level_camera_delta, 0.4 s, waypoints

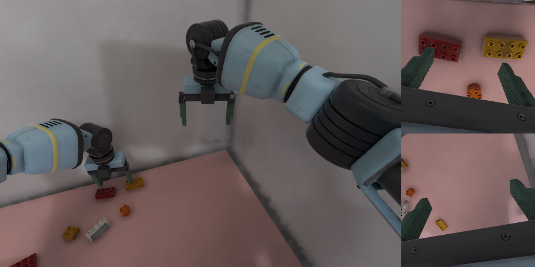R 16 319 447, 0 100 -1, 100 0 3, 110. L -301 572 430, 0 100 0, 99 0 17, 90. Base. Camera 633, 0 63 77, 100 0 0

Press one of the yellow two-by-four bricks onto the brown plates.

R500499500 L548502529500484500500
